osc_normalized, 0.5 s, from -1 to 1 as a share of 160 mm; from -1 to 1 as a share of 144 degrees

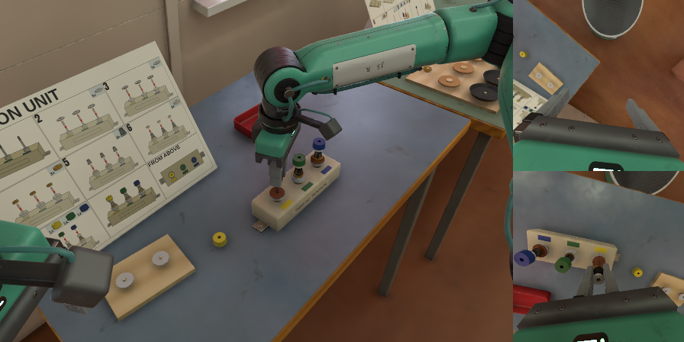R 434 -498 106, 1 1 -100, 12 99 1, 19. L 537 -40 307, 0 0 -100, 0 100 0, 110. Base. Camera 326 34 636, 20 -70 -69, -97 -24 -3

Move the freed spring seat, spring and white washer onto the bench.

[0.394, 0.173, 0.096, 0.001, 0.000, 0.000, 0.80, 0.001, 0.004, 0.000, 0.000, 0.000, 0.000, -1.00, 0.000, 0.000, 0.000]
